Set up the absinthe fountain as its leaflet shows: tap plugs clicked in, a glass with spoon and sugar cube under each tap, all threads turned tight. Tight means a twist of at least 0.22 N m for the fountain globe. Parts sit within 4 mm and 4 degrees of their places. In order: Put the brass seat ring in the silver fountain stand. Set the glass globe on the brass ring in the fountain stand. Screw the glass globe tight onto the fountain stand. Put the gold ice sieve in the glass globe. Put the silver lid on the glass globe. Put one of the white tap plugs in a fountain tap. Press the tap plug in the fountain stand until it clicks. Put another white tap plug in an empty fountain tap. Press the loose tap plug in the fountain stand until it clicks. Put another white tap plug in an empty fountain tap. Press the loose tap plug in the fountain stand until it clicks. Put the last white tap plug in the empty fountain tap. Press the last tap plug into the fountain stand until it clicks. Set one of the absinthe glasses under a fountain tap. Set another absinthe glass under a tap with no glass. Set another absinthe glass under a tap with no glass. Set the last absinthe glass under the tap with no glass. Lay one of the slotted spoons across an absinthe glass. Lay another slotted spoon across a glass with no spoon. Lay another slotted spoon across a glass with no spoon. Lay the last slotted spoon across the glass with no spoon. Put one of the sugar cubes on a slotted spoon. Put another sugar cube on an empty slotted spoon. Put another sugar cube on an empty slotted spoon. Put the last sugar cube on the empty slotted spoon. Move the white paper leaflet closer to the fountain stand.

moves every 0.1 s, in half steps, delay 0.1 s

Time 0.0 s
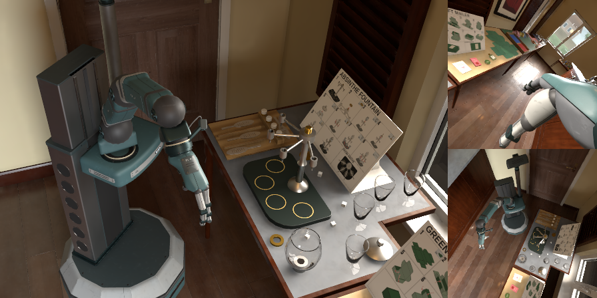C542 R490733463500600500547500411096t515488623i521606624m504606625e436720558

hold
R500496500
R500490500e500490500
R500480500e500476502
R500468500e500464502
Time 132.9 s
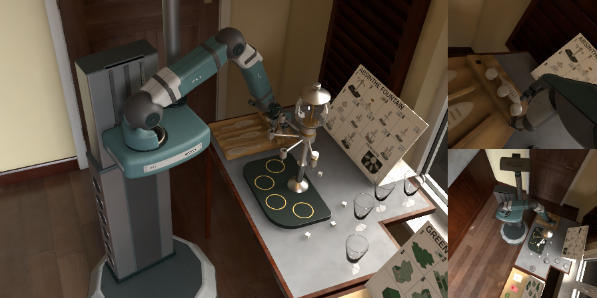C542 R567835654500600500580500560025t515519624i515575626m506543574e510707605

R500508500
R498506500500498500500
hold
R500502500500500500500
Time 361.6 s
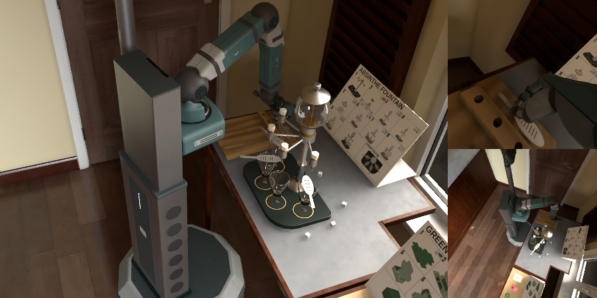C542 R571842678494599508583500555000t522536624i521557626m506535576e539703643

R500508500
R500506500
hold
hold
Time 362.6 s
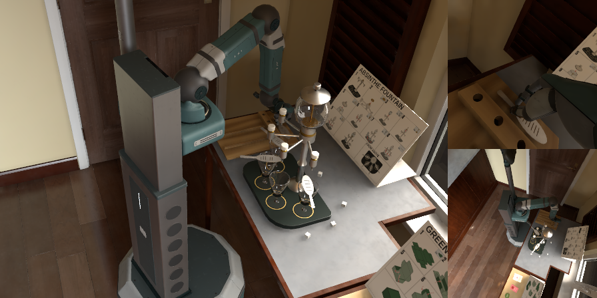C542 R571844677493599511586500551000t522537625i522557625m506535576e540705643

R504502489t498497500
Rt499496499i499500500
Rt501496499
R500500500t502497500
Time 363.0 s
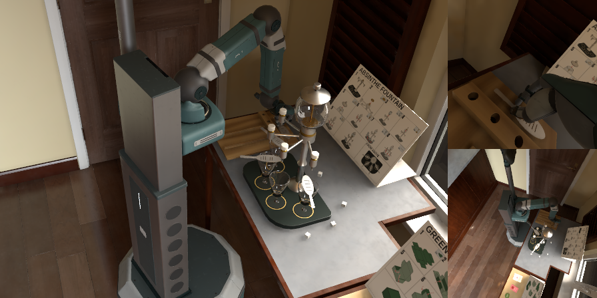C542 R572844675493599513587500549000t521535624i521557625m506535576e541706642

R501500496500502500500i500499500
R507502491502506502500t499502501
R509502480500506500500
R512502470496502499500t497505500
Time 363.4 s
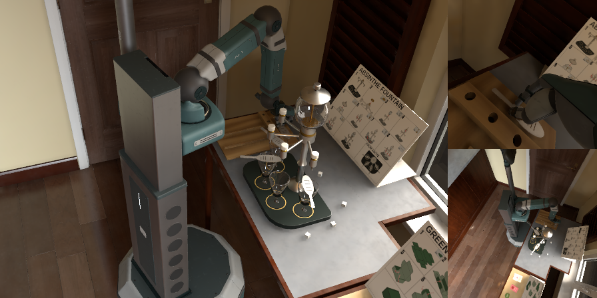C542 R573844674493599514589500546000t523533625i521556625m506535576e541706642

R511502468494500499500t495506500
R510502470496500499500t494507499i501500500
R507502477496500499500t494506498i501500499
R507502483i500498499
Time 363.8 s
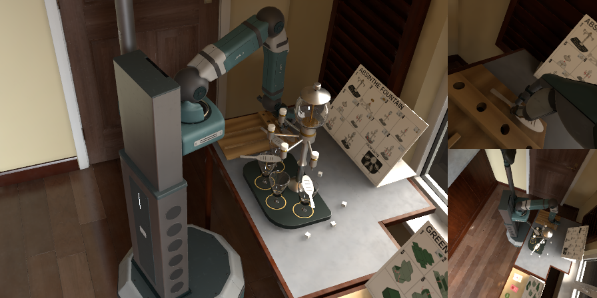C542 R575844668494599511589500546000t521537625i522559626m506535576e543705639

R506504489498500498500t499502498i499496498
Rt502500498i499494498
R500502498t502499498i498492497
hold
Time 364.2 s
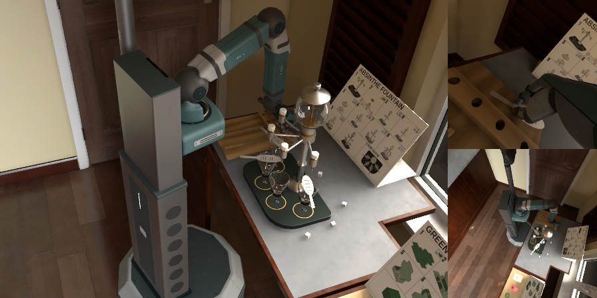C542 R576844666495599510589500546000t519537624i522558625m506535576e544705638

Rt504499502i500500501
R501500496t505501503
R502500490t506504502i502504502
R506502483498500498500t505501502i501501501
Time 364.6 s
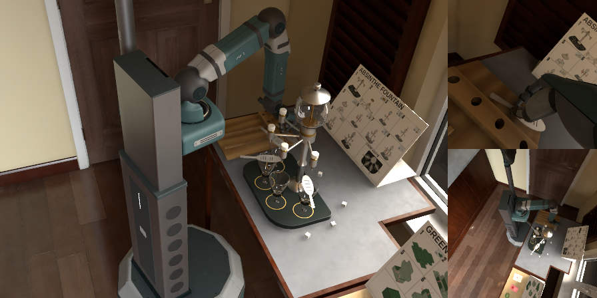C542 R576844666495599509589500546000t523537625i521557626m506535576e544705637

R509502480496500499500t502499501i500501500
R506504485t495496500i499499499
Rt490494498
Rt488492498i499499498
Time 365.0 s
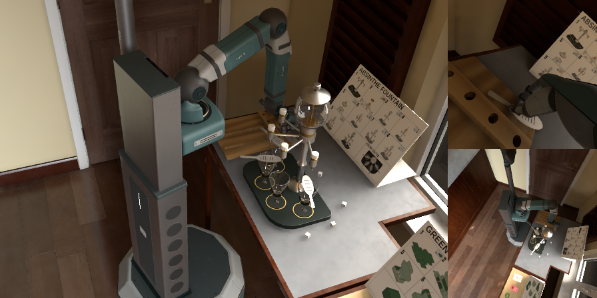C542 R577844663496600508589500546000t526537626i521557625m506535576e545704636

R500500500t489492497i499499499
Rt494493497
Rt500498499i501501501
Rt505504502
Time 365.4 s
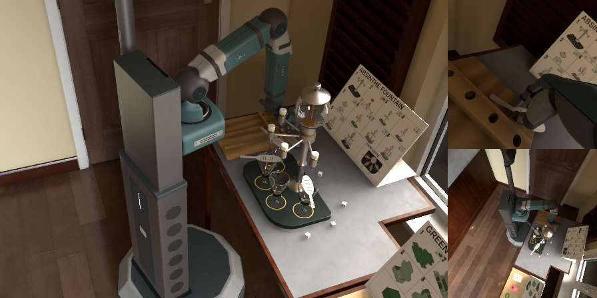C542 R577844663496600508589500546001t515529622i520556624m506535576e545704636

Rt506506503
R502500498
R508500489498500498500
R515502478495500497500t502504500
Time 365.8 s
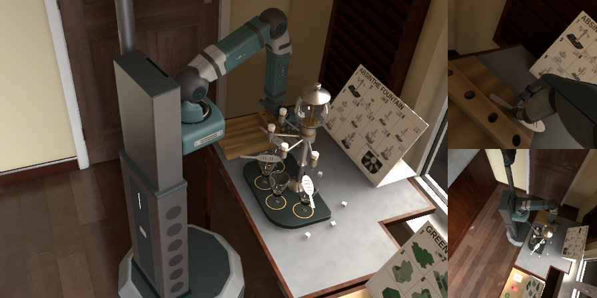C542 R577844662496600507589500546000t521534625i521557625m506535576e545704636

R515502478t502504499
R509500482498500498500t501504499
Rt499502499
Rt498499500
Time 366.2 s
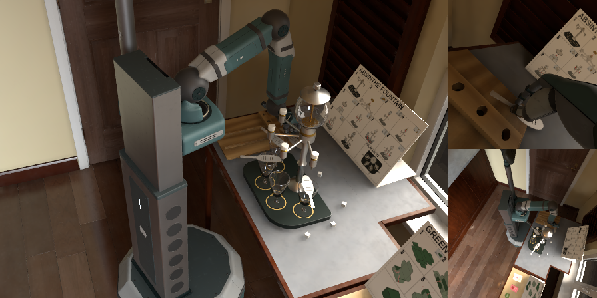C542 R580844658497600505589500546000t523538624i521557625m506535576e547704633

Rt496497501i499499501
Rt498494501
R502502498t500493502
R503502493500502500500t501494501
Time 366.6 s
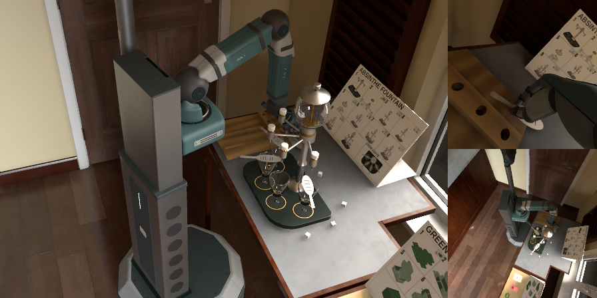C542 R580844658498600505589500546000t520535625i521556626m506535576e547704633

R504502489t501500500i500501499
R507502483498502500500t501503499i501503499
R508502485t500507498i502506500
Rt499508498i501503500
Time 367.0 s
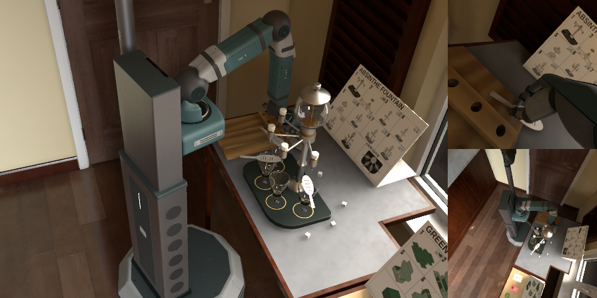C542 R581844656498600504589500545000t522534625i521557625m506535576e548704632

Rt500508498i500499500
R500500500t501505499i499496500
R507500491498500498500t501501501i499493500
R515500478496500499500t501497501i499491499
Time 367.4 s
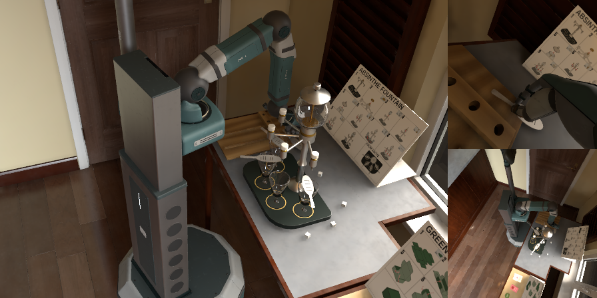C542 R581844655498600504589500545000t522540624i521559626m506535576e548704631

R516500475496500499500t501493502
R511502480496500499500t501492501i499494498
R506502489t501493501i499500499
Rt501496500i500509501
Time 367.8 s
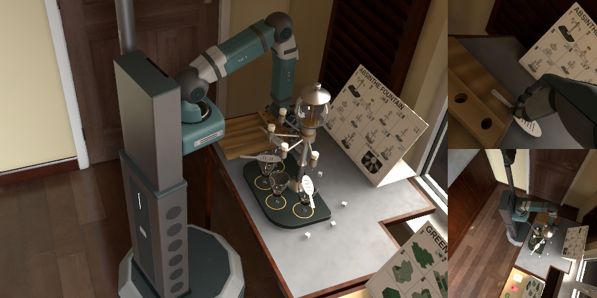C542 R584844651499600501589500545000t524533626i520551625m506535576e549704628

R498500500t500500499i500509501
R495500507500498500500t500504498i501505501
R495500509t499507498i501499500
Rt498508498
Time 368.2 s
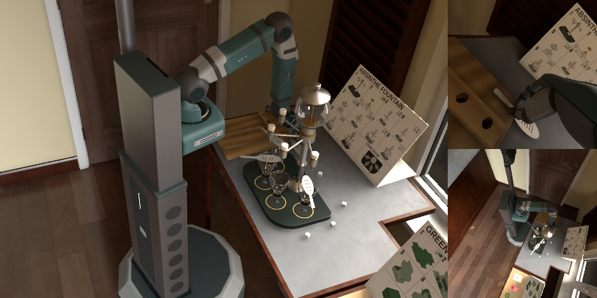C542 R584844652499600501589500546000t524534624i521559626m506535576e549704629

Rt497503500
Rt498499501
hold
hold
R500492502
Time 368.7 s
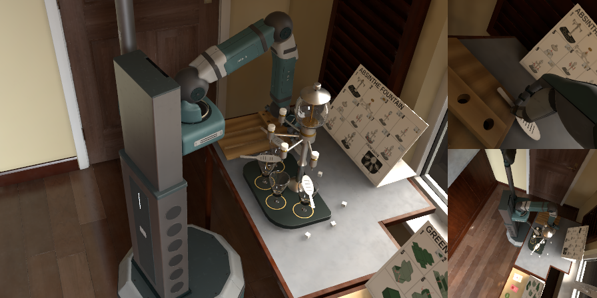C542 R584844652499600501589500546000t522537624i521557625m506535576e549704629

R498480502500498500500
R497466505
R499454506
R499462504500498500500
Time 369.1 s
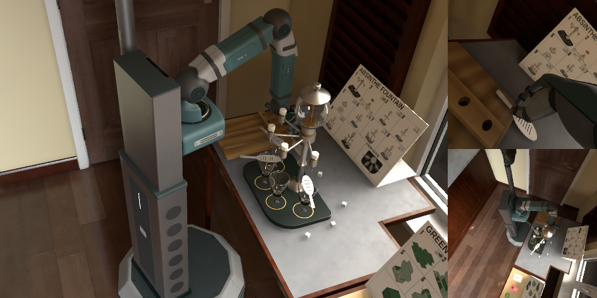C542 R583840652499600501589500546000t522536625i521557625m506535576e547700628

hold
R500498502
hold
Rt499496501i500503501m500502500
